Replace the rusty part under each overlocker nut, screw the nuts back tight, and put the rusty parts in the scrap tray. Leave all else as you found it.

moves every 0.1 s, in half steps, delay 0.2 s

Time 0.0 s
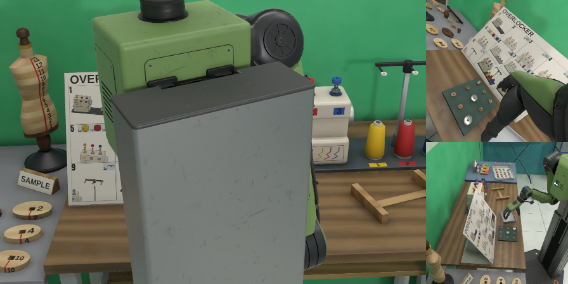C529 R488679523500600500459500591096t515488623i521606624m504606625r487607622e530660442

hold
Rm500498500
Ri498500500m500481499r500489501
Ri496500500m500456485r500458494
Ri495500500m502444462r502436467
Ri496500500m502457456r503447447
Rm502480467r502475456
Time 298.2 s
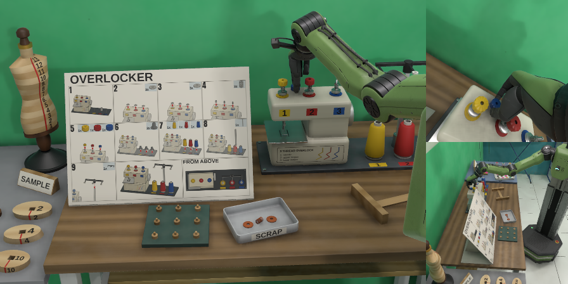C529 R554662614500600500504500600008t515531624i515565625m506544569r490541560e590632528

R500468498m500500497r500501498
R500454498500498500500
R502450498m500501498r500501498
R508458498500502500500
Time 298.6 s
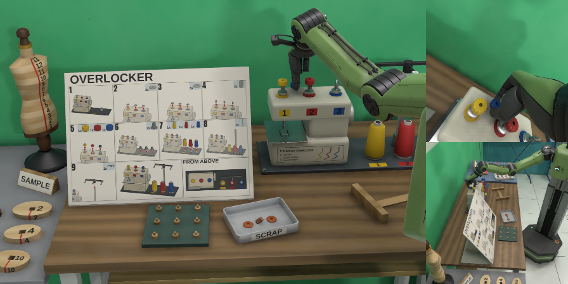C529 R554659614500600500504500600008t515531624i515565625m506544565r490542557e590631528

R520468495500508500500
R537474490500514500500
R555478483500522500500
R571480480500532500500
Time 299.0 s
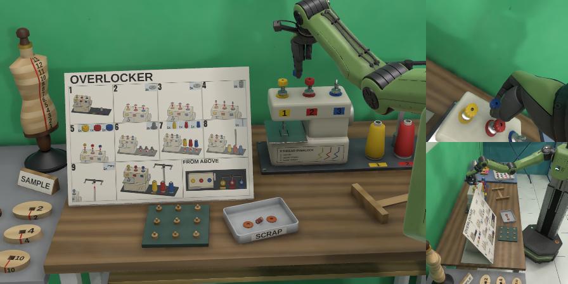C529 R555650613500600500506500600009t515531624i515565625m506545564r490543556e591628529

R577488478498536500500
R577498478498538500500
R565506482500534500500
R551512487500528500500
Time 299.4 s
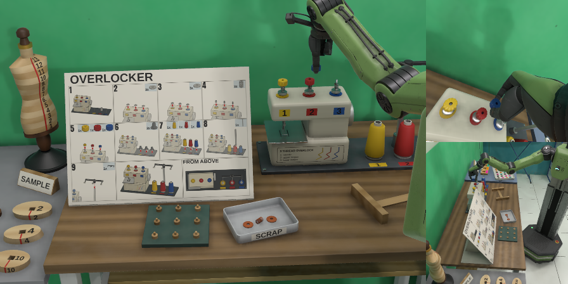C529 R568646610500600500525500597009t515531624i515565625m506545564r490543556e599631530

R533514490498518500500
R518512495498510498500
R506508496
hold
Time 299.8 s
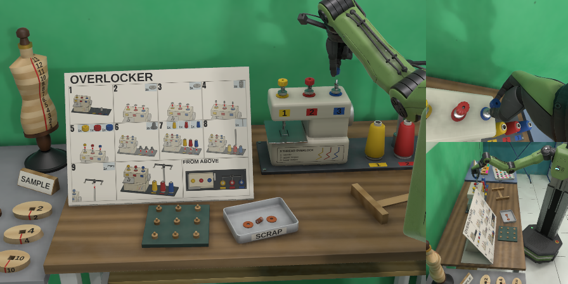C529 R579648607500600500544500590009t515531624i515565625m506545564r490543556e606633530

hold
hold
R498506498
R496510498
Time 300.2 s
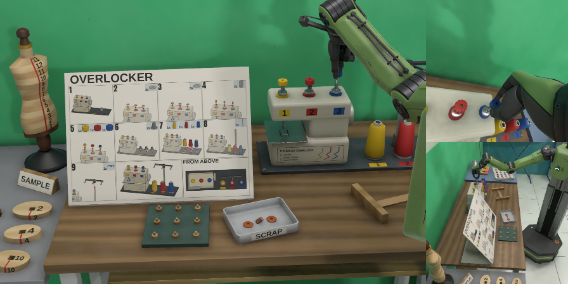C529 R580650606500600500546500589009t515531624i515565625m506545564r490543556e607634529

R496516498500502500500
R498516500
R500514500
R500508498
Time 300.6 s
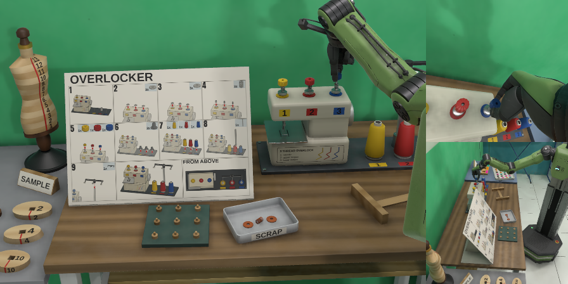C529 R580652606500600500546500589009t515531624i515565625m506545564r490543556e607635529

R500504498
hold
hold
R498500500t500508498i501490498m500500499
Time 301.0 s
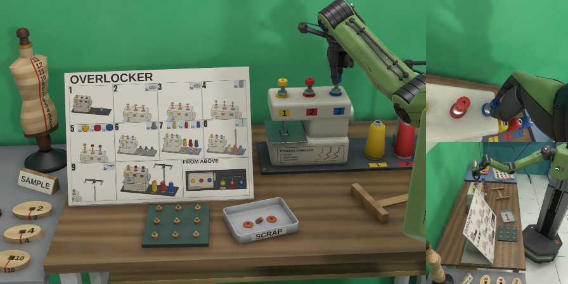C529 R580654606500600500547500589009t515531624i515565625m506545564r490543556e607636529

Rt500503499i500497499m500500499
Rt500499500i500501500m500500501
Rt500498500i500502500m500500501
Rt500497500i500503500
Rt500496500i500503500
Ri500503500
Rt501497500i500501500m500499504r500499504
R498500498i500499500m500500506r500499505
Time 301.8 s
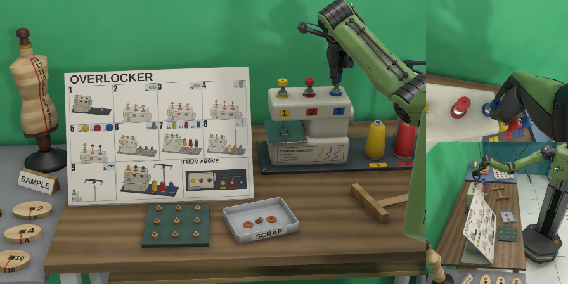C529 R580654606500600500546500589014t514528624i515569626m506545564r490543556e607636529

R482502495500494500500m500500506r500500507
R473506490500490500500m500500502r500499506
R495504478500504500500m500500502r500499505
R530502472500522500500m500500502
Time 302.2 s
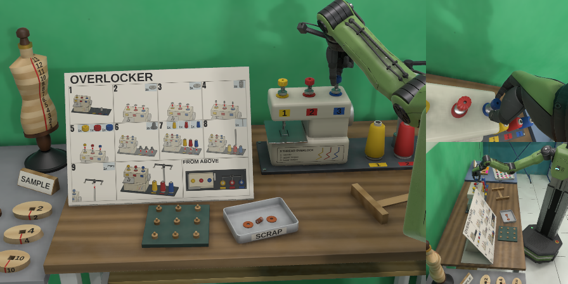C529 R579654606500600500545500589017t515525624i515570626m506544569r490542560e607636528

R548500499500522500500i500493499
R540498532500508500500i501489498m500500503
R501496550500486500500
R464500542500472500500i500499500
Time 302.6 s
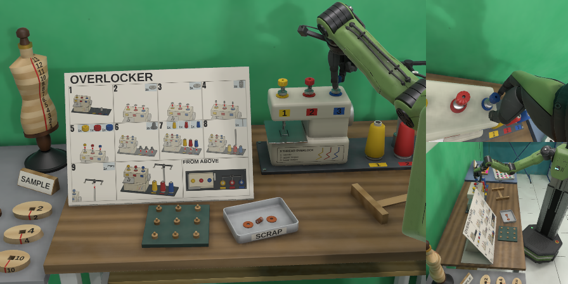C529 R582655603500600500552500585018t515525624i515572626m506544571r490541565e610638528

R450502501502478500500i499501501m500500501
R462502464502494500500t506510499m500500501
R503502448500516500500i500501500
R536498458500528500500t500501500
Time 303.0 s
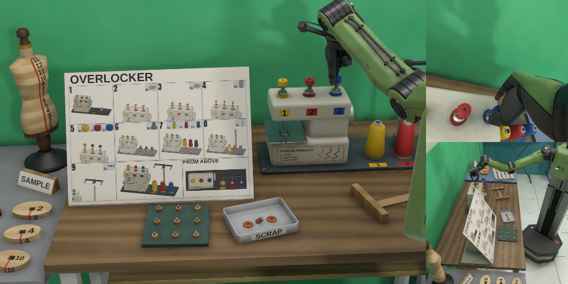C529 R578654610500600500541500591020t514521625i515568625m506544573r490541565e605634529

R550500497498524498500i500496499
R538498532498508500500i500490498
R501498550500486500500i500496499
R464500542500472500500i500499500
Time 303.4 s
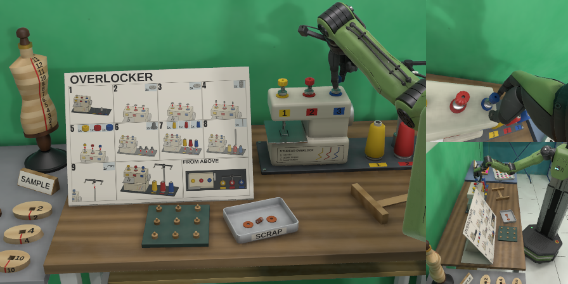C529 R582655603500600500552500585018t515525624i515572626m506544574r490541565e610638528

R450502501502476500500
R462502466502492500500t507510499
R501502448500516500500t503505499r500500501
R536498458500530500500t501501500
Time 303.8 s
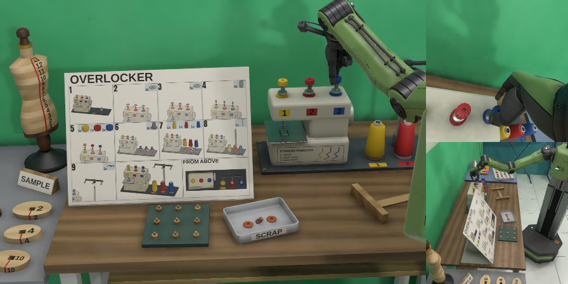C529 R578654610500600500541500591020t513521625i515569625m506544574r490541565e605634529

R550498497498524500500
R538498532498506500500i499490499
R499498550500484500500
R464502542500472500500t499500500i500499500
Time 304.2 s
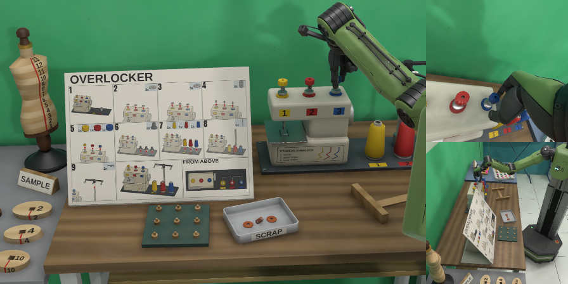C529 R582655603500600500553500585018t516525624i515571626m506544574r490541566e610638528

R452502501502478500500i500501500
R464502464502494500500t505509499
R501502448500514500500
R536498458500528500500t501501500
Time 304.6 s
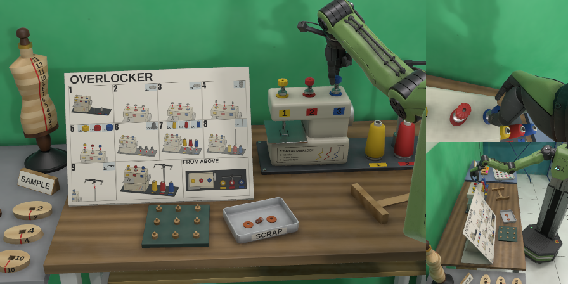C529 R578654610500600500541500591020t514521625i515568625m506544574r490541566e605634529

R550500497498524500500
R536498534500508500500i500490499
R499498550500486500500i500496499
R466500542500472500500i500499500
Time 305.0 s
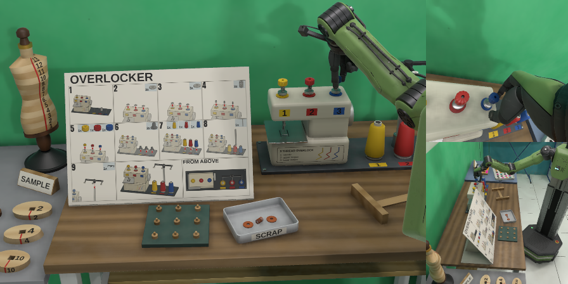C529 R582655603500600500552500585018t515525624i515572626m506544574r490541566e610638528

R452500503500476500500
R462502464500494500500t505510499
R501504446500514500500t502505499
R536498458502528500500t500501500
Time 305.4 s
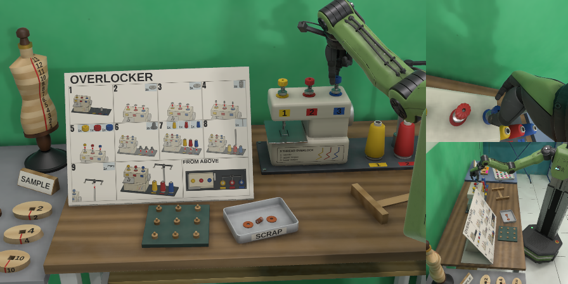C529 R578654610500600500541500591021t514521625i515569625m506544574r490541566e605634529

R550498497500524500500
R536498534498508500500i500490498
R499500550498486500500i500496499
R466502542500472500500i500499500
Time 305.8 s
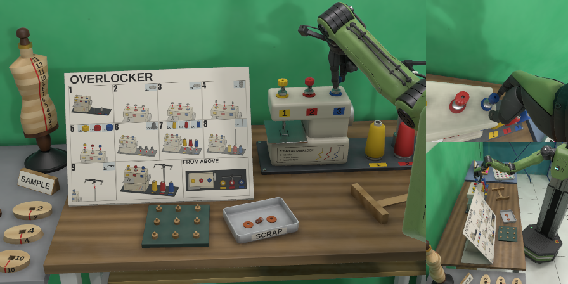C529 R582655603500600501552499585018t515525624i515572626m506544574r490541566e610638528

R452500501502476500500
R462502464502492500500t506509499
R501502448500514500500
R533498454500530500500t501501500
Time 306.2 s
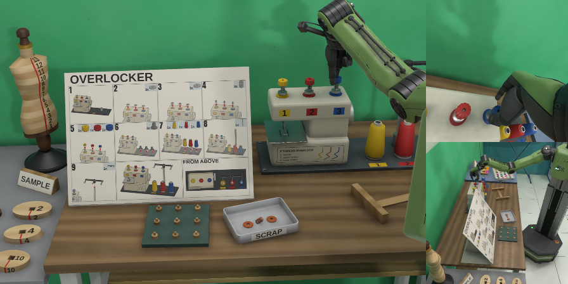C529 R578654610500600500541500591020t513521625i515569625m506544574r490541566e605634529

R536498470498526500500
Ri500489498
R500498494t499500500i500492499
Ri500495499
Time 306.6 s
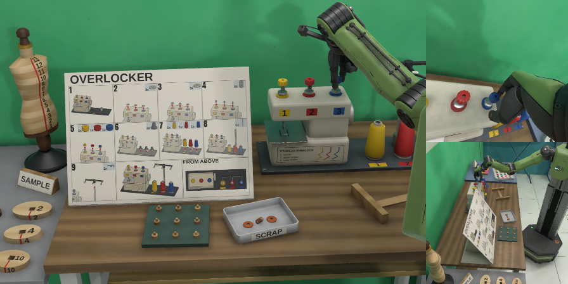C529 R581655602500600500553500585019t516525624i515574626m506544574r490541566e610638527

R502502506
R513500527500498500500
R519500549500494500500
R497500556500480500500i500499500
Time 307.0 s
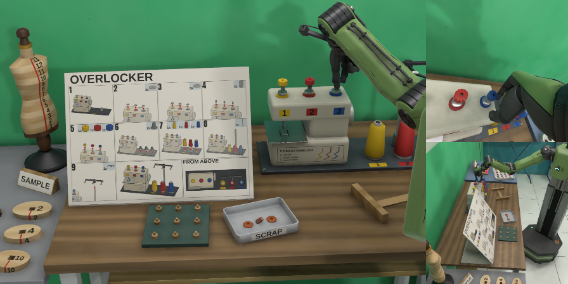C529 R581654601500600500554500584016t515525624i515568625m506544574r490541566e610638527

R466500542500470500500i500502501
R452500501502476500500t504505500i500503501
R462502464502494500500t506510499
R501502448502516500500
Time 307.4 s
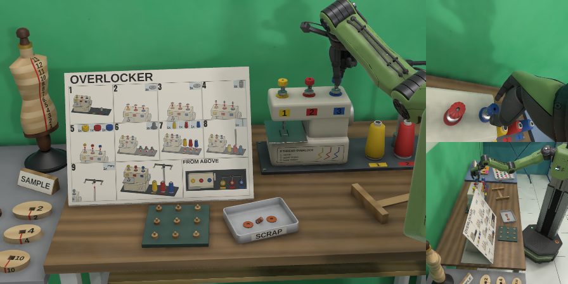C529 R580654610500600499543501590024t510516625i515567625m506544574r490541566e606634530

R536498458500528500500t501501500
R550498497498524500500t500499500
R536498534500508500500i500490498
R499498550500486500500i500496499
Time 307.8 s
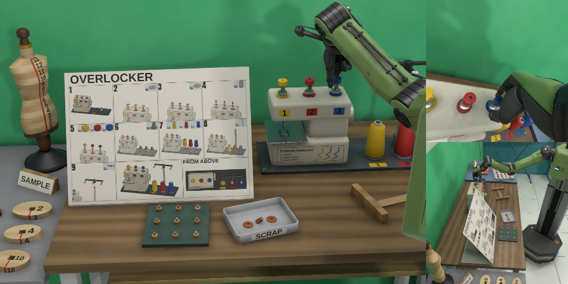C529 R579655603500600500548499588020t516526624i515577627m506544574r490541566e609638528

R464502542500472500500i500499500
R450500501500478500500
R464502464502494500500t505510499
R503502446500514500500t502505500
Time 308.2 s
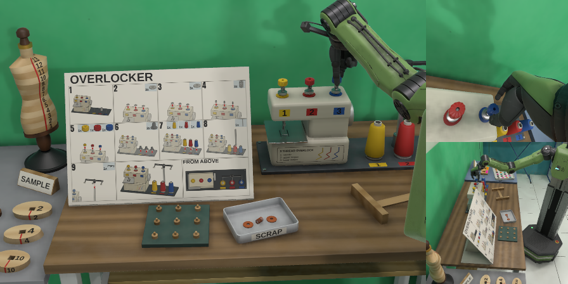C529 R580654610500600500544500590025t511516625i515569625m506544574r490541566e606634529

R536498458500528500500t500501500
R550498499498524500500
R536498534500508500500i499490498
R499498550500484500500i500496499
